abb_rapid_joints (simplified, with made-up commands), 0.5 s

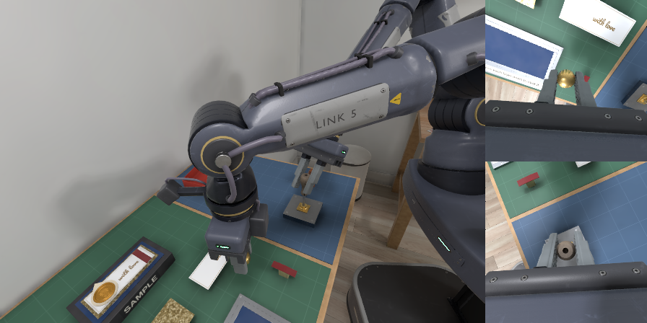R joints -15 29 10 110 -25 19 -6, 491 4 97, 39 41 -82, 72 -69 0, 23. L joints -29 57 -57 57 25 80 160, 609 207 118, 0 0 -100, -11 -99 0, 24. Torso joints 445. Base. Camera 549 423 456, 15 -82 -55, -99 -11 -11
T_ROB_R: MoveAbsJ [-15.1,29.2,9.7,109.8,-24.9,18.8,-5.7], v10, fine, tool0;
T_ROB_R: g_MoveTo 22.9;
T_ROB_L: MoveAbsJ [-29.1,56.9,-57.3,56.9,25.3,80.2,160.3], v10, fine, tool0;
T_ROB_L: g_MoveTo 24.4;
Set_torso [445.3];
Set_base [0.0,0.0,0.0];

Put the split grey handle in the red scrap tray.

T_ROB_R: MoveAbsJ [-13.8,26.1,11.8,100.0,-21.6,30.9,-6.4], v150, fine, tool0;
T_ROB_R: g_MoveTo 16.0;
T_ROB_L: MoveAbsJ [-29.0,56.9,-57.2,56.7,25.4,80.3,160.3], v10, fine, tool0;
T_ROB_L: g_MoveTo 12.5;
Set_base [0.1,0.0,0.0];
